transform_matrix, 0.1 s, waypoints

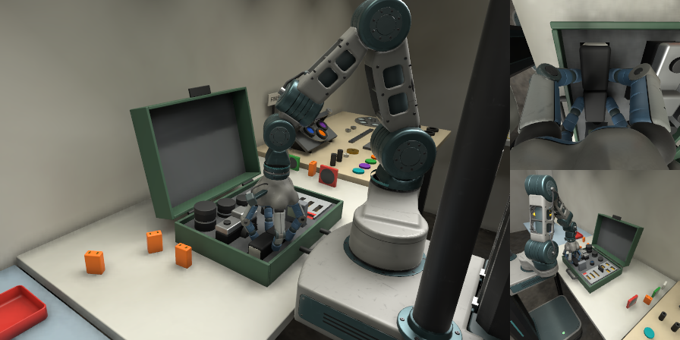R 324 -9 65, 0 0 -100, 71 -71 0, 59, tips 0 -39 157, 39 0 157, 0 39 157, -39 0 157. Base. Camera -92 680 563, 53 -76 -38, -81 -58 4
matrix: 0.707 0.707 -0.003 0.324 0.707 -0.707 0.002 -0.009 -0.001 -0.003 -1.000 0.065; gripper: 0.059; thumb: 0.000 -0.039 0.157; index: 0.039 0.000 0.157; middle: 0.000 0.039 0.157; ring: -0.039 0.000 0.157
base: 0.000 0.000 0.000

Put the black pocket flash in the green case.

matrix: 0.714 0.700 0.000 0.324 0.700 -0.714 0.003 -0.009 0.003 -0.002 -1.000 0.067; gripper: 0.057; thumb: 0.000 -0.040 0.156; index: 0.040 0.000 0.157; middle: 0.000 0.040 0.157; ring: -0.040 0.000 0.157
